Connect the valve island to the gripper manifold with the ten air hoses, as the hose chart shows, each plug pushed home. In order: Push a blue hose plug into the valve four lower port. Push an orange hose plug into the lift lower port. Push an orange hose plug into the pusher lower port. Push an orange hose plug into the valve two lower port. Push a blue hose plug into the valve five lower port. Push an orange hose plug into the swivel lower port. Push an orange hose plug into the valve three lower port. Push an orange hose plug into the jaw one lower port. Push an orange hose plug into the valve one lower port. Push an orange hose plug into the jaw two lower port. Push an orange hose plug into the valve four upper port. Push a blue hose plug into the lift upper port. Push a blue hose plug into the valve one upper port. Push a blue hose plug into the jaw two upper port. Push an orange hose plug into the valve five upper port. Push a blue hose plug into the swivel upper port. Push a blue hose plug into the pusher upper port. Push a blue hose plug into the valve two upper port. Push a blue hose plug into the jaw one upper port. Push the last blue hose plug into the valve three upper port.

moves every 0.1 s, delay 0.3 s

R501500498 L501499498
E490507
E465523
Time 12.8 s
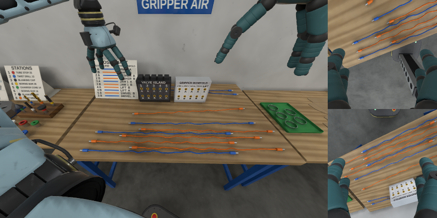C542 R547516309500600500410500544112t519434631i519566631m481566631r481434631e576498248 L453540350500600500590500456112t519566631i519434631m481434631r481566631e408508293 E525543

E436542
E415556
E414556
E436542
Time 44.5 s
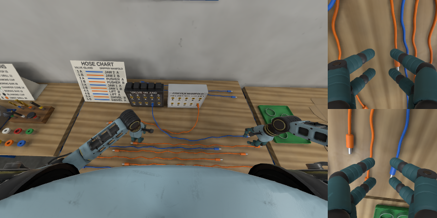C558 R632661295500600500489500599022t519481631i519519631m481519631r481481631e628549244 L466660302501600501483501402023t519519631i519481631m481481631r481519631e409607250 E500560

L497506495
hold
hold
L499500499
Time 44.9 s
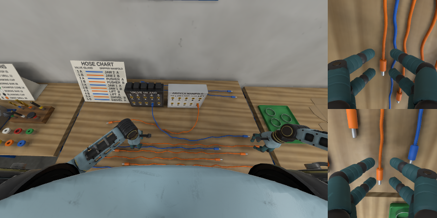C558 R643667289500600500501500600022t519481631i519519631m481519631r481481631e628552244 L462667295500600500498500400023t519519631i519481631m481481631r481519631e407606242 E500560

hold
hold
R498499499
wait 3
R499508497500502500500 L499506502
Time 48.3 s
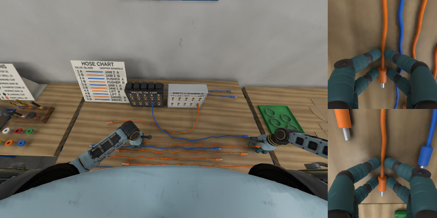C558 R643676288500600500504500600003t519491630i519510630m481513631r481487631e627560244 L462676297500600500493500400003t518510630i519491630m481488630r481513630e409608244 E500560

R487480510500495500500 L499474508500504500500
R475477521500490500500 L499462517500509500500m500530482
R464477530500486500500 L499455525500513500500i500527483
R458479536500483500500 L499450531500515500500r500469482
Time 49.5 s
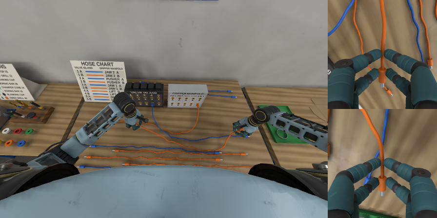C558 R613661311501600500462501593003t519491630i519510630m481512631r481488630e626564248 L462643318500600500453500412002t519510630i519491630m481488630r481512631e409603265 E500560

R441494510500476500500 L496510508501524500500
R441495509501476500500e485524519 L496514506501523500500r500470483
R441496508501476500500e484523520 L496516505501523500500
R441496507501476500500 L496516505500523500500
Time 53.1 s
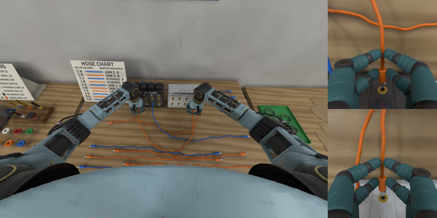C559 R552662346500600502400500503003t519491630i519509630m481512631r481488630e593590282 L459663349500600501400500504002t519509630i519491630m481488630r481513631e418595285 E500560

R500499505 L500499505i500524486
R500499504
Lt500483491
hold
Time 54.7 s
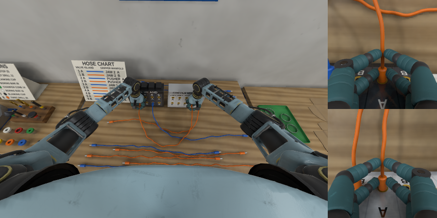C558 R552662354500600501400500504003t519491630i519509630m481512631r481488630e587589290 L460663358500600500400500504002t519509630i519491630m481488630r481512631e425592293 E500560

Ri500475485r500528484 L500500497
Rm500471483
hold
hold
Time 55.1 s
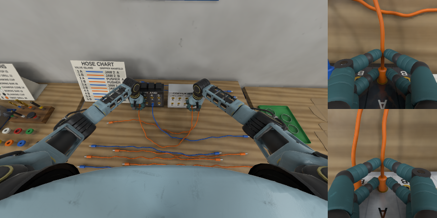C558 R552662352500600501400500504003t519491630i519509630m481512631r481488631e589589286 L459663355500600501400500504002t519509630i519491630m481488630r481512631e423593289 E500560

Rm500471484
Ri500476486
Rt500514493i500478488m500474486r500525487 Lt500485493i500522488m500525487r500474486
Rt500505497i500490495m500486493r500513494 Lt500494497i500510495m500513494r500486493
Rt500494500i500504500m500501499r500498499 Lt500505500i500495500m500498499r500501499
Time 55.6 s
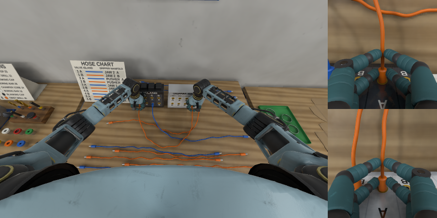C559 R552662351500600502400500504003t519491630i519509630m481512631r481488631e590590285 L459663354500600501400500504002t519509630i519491630m481488630r481513631e422593288 E500560

Rt500491501i500510501m500506500r500493500 Lt500509501i500490501m500493501r500506500
Rt500490502i500511502m500507500r500493500 Lt500510501i500488502m500492501r500506500
Rt500494501i500508501m500506500 Lt500506501i500492501m500493501r500506500
Rt500498500i500503500m500502500 Li500497500m500497500r500502500
hold
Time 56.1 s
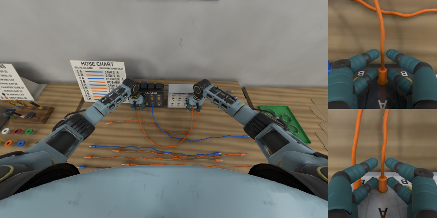C559 R552662351500600502400500504018t519483631i519516631m481517631r481483631e590590285 L459663354500600501400500504018t519517631i519484630m481483631r481517631e422593288 E500560

Rr500500501 Lm500501500
Rr500501500
R500494497 L500495497
R500487493 L500488495i500500501
R500480486500504500500 L499482488500497500500
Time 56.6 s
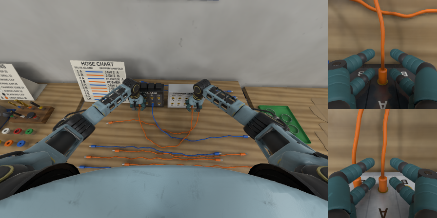C559 R552662351500600501400500504023t519481631i519519631m481519631r481480631e590590285 L459663354500600501400500504023t519520631i519481630m481480631r481519631e422593288 E500560

R501478476500509500500 L498479480500493500500
R502479467499515500500 L497479472500488500500
R504481460499519500500 L496482466499483499500
R509485457499522500500 L494486463499480499500
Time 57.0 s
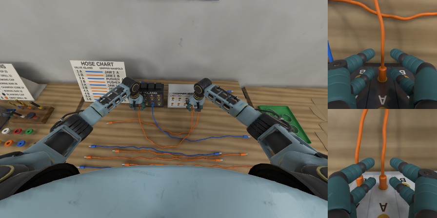C559 R552657347500600502400500508023t519481631i519519631m481519631r481481631e594589282 L459658351500600501400500501023t519520631i519481631m481481631r481519631e418593286 E500560

R516490456499523500500e530494473 L490489463498478500500
R525495455498524500500 L486493464498478500500
R533499455498523501500 L481496467499478500500
R540502455499523501500 L476500469499478500500
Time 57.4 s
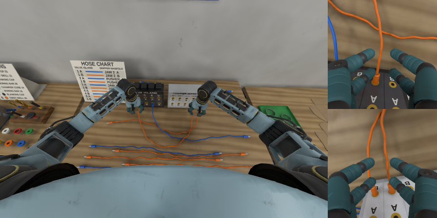C559 R555652334501600502405500530023t519481631i519519631m481519631r481481631e603588275 L457653340500600501402500480023t519520631i519481631m481481631r481519631e410595279 E500560

R544504456499522500500 L472502470499477500500
R545504457499522500500 L470504471499477500500
R545504458499521500500 L468504472499478500500
R545505458499521500500 L468505473500478500500
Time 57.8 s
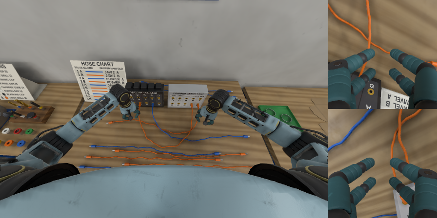C559 R564652322500600501414500551023t519481631i519519631m481519631r481481631e612585265 L451652331500600500409500459023t519520631i519481631m481481631r481519631e404596272 E500560

R545505458499521500500 L467505473500478500500
R546505459499521500500 L467505473500478500500
R546504459500521500500 L467505473499478500500
R546504459500521500500 L467505474499478500500
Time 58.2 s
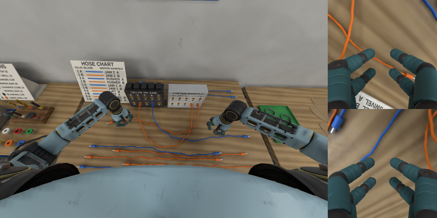C558 R581654306500600500431500573023t519481631i519519631m481519631r481481631e624570250 L440654322500600500424501435023t519520631i519481631m481481631r481519631e394593260 E500560

R546504459500521500500 L467505474500478500500e478475476
R547504459499522500500 L466505474500478500500
R547504459499522500500 L466505474500478500500
R547504459499521499500 L466505474500478500500
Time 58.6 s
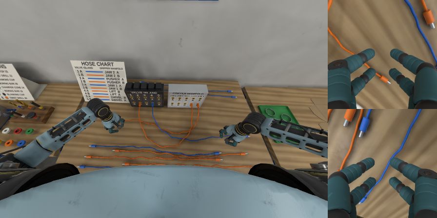C558 R594656295500600501448499586023t519481631i519519631m481519631r481481631e628556245 L430656315501600500441500419023t519520631i519481631m481481631r481519631e388589253 E500560

R547504460500521499500 L466505474500478501500
R547506460500521500500 L465506473499478500500
R548508460500520500500 L464507473499478500500
R547513460500517500500 L464511473500480500500
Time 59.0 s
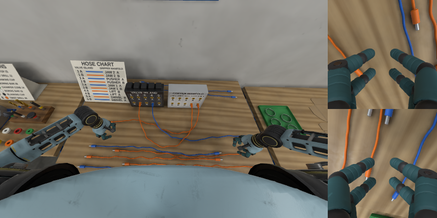C558 R612658280500600500474500596023t519481631i519519631m481519631r481481631e628538243 L417658305501600501466501406023t519520631i519481631m481481631r481519631e380576244 E500560

R544518462500514499500 L464517473500482500500
R539520467500511499500 L467521475500485500500
R531519473500508499500 L472521479500489500500
R522514481500505499500 L480516485500493501500
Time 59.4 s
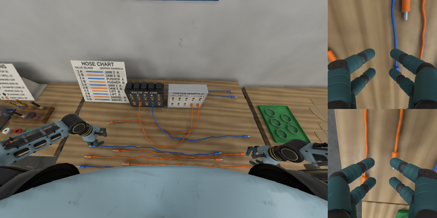C558 R627662267500600500494500600023t519481631i519519631m481519631r481481631e628534243 L405662297501600500489500401023t519520631i519481631m481481631r481519631e375561243 E500560

R513508489 L489509491
hold
hold
hold
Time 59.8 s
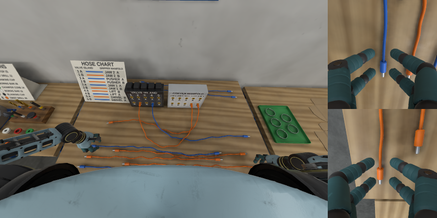C558 R634667260500600500502500600023t519481631i519519631m481519631r481481631e628537243 L398667292500600500499500400023t519520631i519481631m481481631r481519631e374557245 E500560

hold
R499509499500501500500 L498509500500501500500
R498519498500502500500 L497519501500502500500
R498525498 L498525500500503500500
R499523498500502500500 L500524500
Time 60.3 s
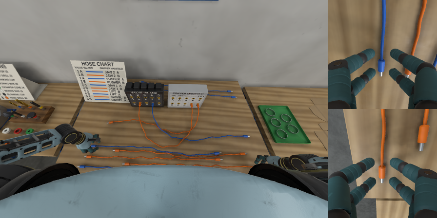C558 R635668259501600500502500600023t519481631i519519631m481519631r481481631e628539242 L397668291500600500500500400023t519520631i519481631m481481631r481519631e374558244 E500560

R500516499 L500517500
hold
hold
Rm500499500r500501500 Lt500499500
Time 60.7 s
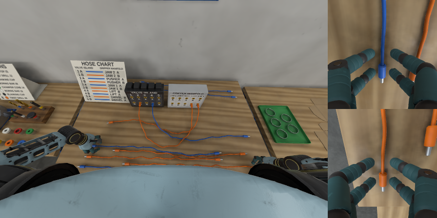C558 R635675259500600500504500600023t519481631i519519631m481519631r481481631e629546242 L397675292500600500497500400023t519520631i519481631m481481631r481519631e377570239 E500560

Rt500503499i500494498m500494498r500506498
Rt500507498i500489497m500489497r500511497
Rt500513495i500481492m500481492r500519492 Lt500495500i500505500m500505500r500496500
Rt500519492i500474486m500473486r500527486
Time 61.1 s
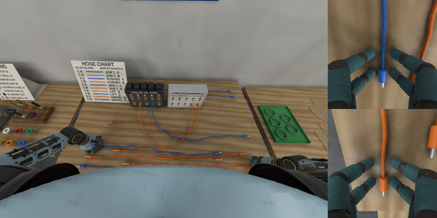C558 R635676259500600500505500600023t519481631i519519631m481519631r481481631e629547242 L397676292500600500497500400022t519520631i519481631m481481631r481519631e377570239 E500560

Rt500518491i500475485m500470482r500530482 Lt500495500m500505500r500496500
Rt500516492 Lt500495500i500505500m500505500r500496500
Lt500495500i500505500m500505500r500496500
Rm500471483 Lt500495500i500506500m500501500r500501500
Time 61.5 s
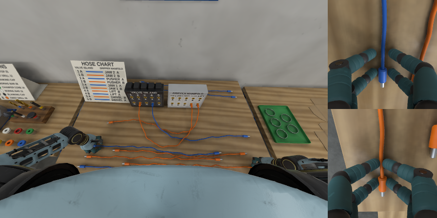C558 R635676259500600500505500600002t519489628i519508627m481512629r481488629e629547242 L397676292500600500497500400016t519516631i519484631m481485631r481516631e377570239 E500560

Lt500496498i500507497m500507497r500494497
Lt500487494i500520490m500522490r500478491
Lt500481489i500529482m500532481r500468482
Ri500476486r500530482 L500502498t500480489i500530481m500533480r500467481
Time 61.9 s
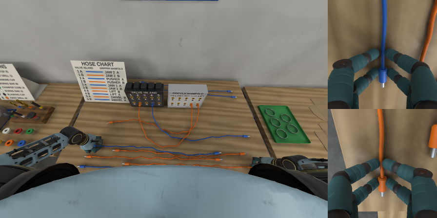C558 R635676259500600500505500600002t519489628i519508627m481512629r481488629e629547242 L397676292500600501497501400006t519511631i519489631m481487631r481515631e377570239 E500560

R498495502500499500500 L501497499
R495487505500498500500 L504489501500501499500
R489481516500496500500t500517492 L511482510500504499500i500529482
R480481530500492500500m500470482 L522480520500508500500
R473483542500489500500 L532480530500512500500
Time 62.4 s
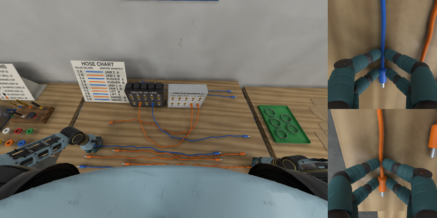C558 R635676260500600500504500600002t519489628i519507627m481512629r481488629e629546242 L397676292500600500497500400003t519509630i519491630m481489630r481513630e377569239 E500560

R468484551500488500500i500476485r500530482 L538481536500515500500t500481490m500532481r500469482
R466484553500487500500 L541481538500516500500
R465484555500486500500 L543482538500517500500i500528483
R464484553501485500500 L545483536500518500500m500531481
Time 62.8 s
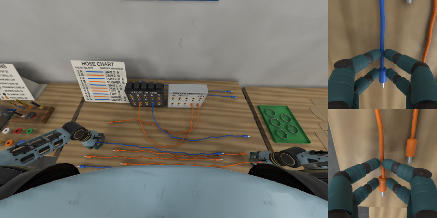C558 R629670270501600500495500600002t519489628i519507627m481512629r481488629e629543243 L405669299500600500488500401003t519509630i519491630m481489630r481513630e379574241 E500560

R462485551501485500500 L547484533500519500500r500469482
R459486548501484500500 L549485529501519500500t500482490i500527483
R456487545500483500500 L552487525501520500500m500530482r500470483
R452488541500481500500 L553489521501521500500
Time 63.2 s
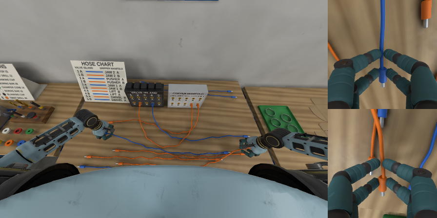C558 R617665287501600500479501598002t519489628i519507627m481512629r481488629e629549244 L419664311500600500468500405003t519509630i519491630m481489631r481513630e386586248 E500560

R448490536500480500500 L555491517500522500500
R445491531501478500500 L555493513500523499500r500469482
R442492527501477500500e485539521 L556495509501523499500m500531481
R440494522501477500500 L556496507501523499500
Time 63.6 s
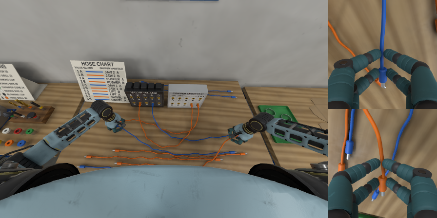C558 R603661302501600500460501592002t519490628i519507627m481512629r481488629e627562247 L436660319499600500447500415003t519509630i519491630m481489631r481513630e394594258 E500560

R439495519501476500500 L556497505501523500500
R438496516501476500500 L555496505501523500500
R438496515501476500500m500469482r500530482 L555496505500523500500
R438496515501476500500 L555496506500523499500
